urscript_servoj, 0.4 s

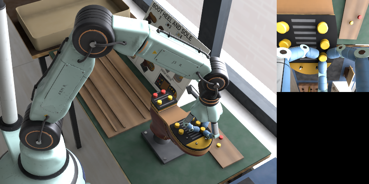R joints 28 15 98 5 59 -1, 417 -222 1024, 1 0 -100, 87 -49 1, 18, tips 0 -17 132, 14 9 132, -15 8 131. Torso joints 249. Base. Camera -129 -738 1947, 35 60 -72, 86 -50 1
servoj([0.4929, 0.2671, 1.7027, 0.0882, 1.0270, -0.0213])
rq_move(223)
set_thumb([0.000, -0.017, 0.132])
set_index([0.014, 0.009, 0.132])
set_middle([-0.015, 0.008, 0.131])
set_torso([0.249])
set_base([0.000, 0.000, 0.0000])

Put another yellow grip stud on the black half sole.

servoj([0.4934, 0.2609, 1.6961, 0.0875, 1.0397, -0.0205])
rq_move(204)
set_thumb([0.000, -0.021, 0.133])
set_index([0.018, 0.010, 0.132])
set_middle([-0.021, 0.012, 0.133])
